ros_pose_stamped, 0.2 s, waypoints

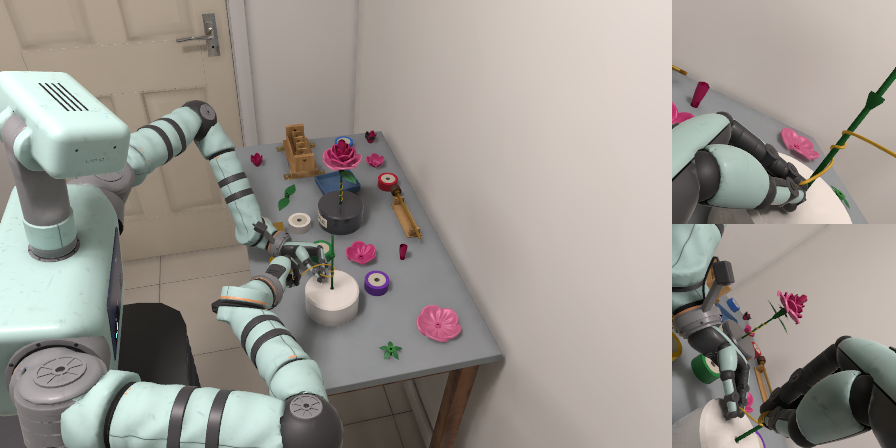R 413 72 957, 38 31 -87, 43 77 47, 0, tips 12 38 103, 18 41 105, 3 39 105. L 486 148 877, 18 -97 -19, -98 -18 0, 0, tips 12 -39 105, 18 -43 106, 4 -37 105. Base. Camera 329 -649 1754, 17 73 -67, 97 -22 1
right_pose: {position: {x: 0.4129, y: 0.0725, z: 0.9565}, orientation: {x: 0.263, y: 0.930, z: 0.210, w: 0.147}}
right_gripper: {position: 0.0000}
right_thumb: {thumb_x: 0.0118, thumb_y: 0.0377, thumb_z: 0.1032}
right_index: {index_x: 0.0177, index_y: 0.0414, index_z: 0.1053}
right_middle: {middle_x: 0.0032, middle_y: 0.0392, middle_z: 0.1048}
left_pose: {position: {x: 0.4858, y: 0.1479, z: 0.8769}, orientation: {x: 0.593, y: -0.495, z: 0.489, w: 0.406}}
left_gripper: {position: 0.0000}
left_thumb: {thumb_x: 0.0122, thumb_y: -0.0386, thumb_z: 0.1048}
left_index: {index_x: 0.0178, index_y: -0.0427, index_z: 0.1057}
left_middle: {middle_x: 0.0038, middle_y: -0.0370, middle_z: 0.1049}
base: {forward: 0.0000, left: 0.0000, turn_left: 0.000}

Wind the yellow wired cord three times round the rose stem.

right_pose: {position: {x: 0.4385, y: 0.0357, z: 0.9523}, orientation: {x: 0.356, y: 0.894, z: 0.268, w: 0.049}}
right_thumb: {thumb_x: 0.0137, thumb_y: 0.0449, thumb_z: 0.1005}
right_index: {index_x: 0.0166, index_y: 0.0329, index_z: 0.1020}
right_middle: {middle_x: 0.0037, middle_y: 0.0371, middle_z: 0.1033}
left_pose: {position: {x: 0.4858, y: 0.1485, z: 0.8770}, orientation: {x: 0.592, y: -0.495, z: 0.489, w: 0.406}}
left_thumb: {thumb_x: 0.0138, thumb_y: -0.0503, thumb_z: 0.1006}
left_index: {index_x: 0.0165, index_y: -0.0320, index_z: 0.1021}
left_middle: {middle_x: 0.0040, middle_y: -0.0341, middle_z: 0.1032}
base: {forward: -0.0002, left: 0.0002, turn_left: 0.000}
